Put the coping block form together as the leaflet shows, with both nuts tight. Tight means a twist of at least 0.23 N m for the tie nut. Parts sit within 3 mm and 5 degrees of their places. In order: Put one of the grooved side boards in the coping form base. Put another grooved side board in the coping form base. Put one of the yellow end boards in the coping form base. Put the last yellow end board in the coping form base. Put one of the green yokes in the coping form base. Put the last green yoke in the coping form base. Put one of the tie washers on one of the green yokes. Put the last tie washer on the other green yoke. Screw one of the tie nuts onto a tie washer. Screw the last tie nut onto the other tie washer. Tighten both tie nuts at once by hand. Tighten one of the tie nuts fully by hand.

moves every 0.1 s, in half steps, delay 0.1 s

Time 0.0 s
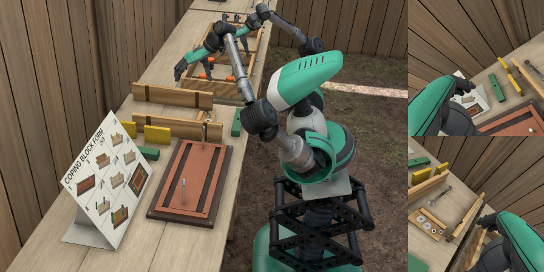C534 R538708725500600499401500512096t515488623i521606624m504606625r487607622l472604602e627709746 L493691629500600501599500488096t515512623i521394624m504394625r487393622l472396602e546689561

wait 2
R500502500 L500502500
Re504494505 Le500492493
Re507488509 L498502499e503484488
Re508486510 Le504478486
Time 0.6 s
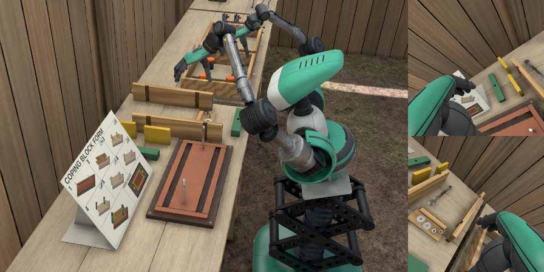C534 R538708725499600499401499512096t515488623i521606624m504606625r487607622l472604602e628708746 L493691629500600501599500488096t515512623i521394624m504394625r487393622l472396602e547688560

R501504498e505488510 Le502480485
Re507484511 L497502501e505476484
Re509484512 Le505472484
Re509482512 Le505470484
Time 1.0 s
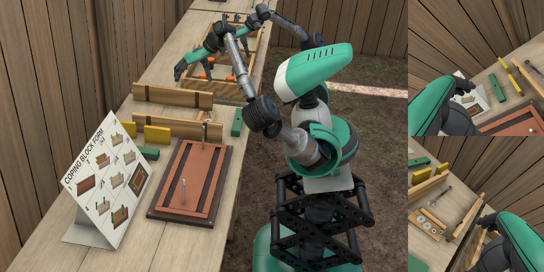C534 R538708725500600499401500512096t515488623i521606624m504606625r487607622l472604602e629706748 L493691629500600501599500488096t515512623i521394624m504394625r487393622l472396602e547684557

Re509482512 Le505470484
Re508482510 Le507468485
R501502498e509482508 L498502499e505470487
Re512480507 Le505470487
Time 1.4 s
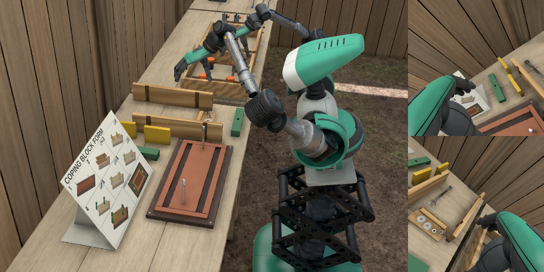C534 R538708725500600499401500512096t515488623i521606624m504606625r487607622l472604602e631702750 L493691629500600501599500488096t515512623i521394624m504394625r487393622l472396602e549677554

Re517470503 L498500499e507468488
Re522464499 L500498500e506468490
R503498499e523460497 Le506470490
Re520462498 Le505472491
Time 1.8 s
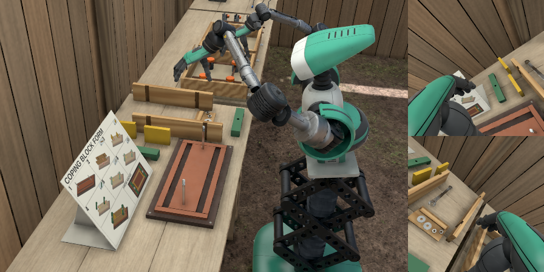C534 R538708725500600500401500512096t515488623i521606624m504606625r487607622l472604602e635694751 L493691629500600501599500488096t515512623i521394624m504394625r487393622l472396602e550669551

Re517466499 Le504476493
Re514472497 L500500500e505480496
R500498500e511478497 Le505484496
Re507486500 L500496500e502490497
